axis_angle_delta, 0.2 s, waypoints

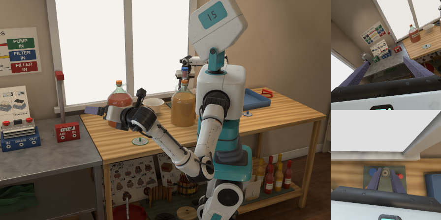R 354 -828 115, 18 -35 -92, -89 -45 -1, 33. L 426 482 452, 73 -63 -27, -67 -61 -41, 128. Base. Camera -25 1582 950, 19 -91 -38, -98 -21 1

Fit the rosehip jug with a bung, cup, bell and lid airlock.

right position: 0.5 0.8 3.9; rotation: 0.04 0.31 0.95 1.6; gripper: 2.1
left position: 0.0 0.0 0.0
base: 0.0 0.0 0.0
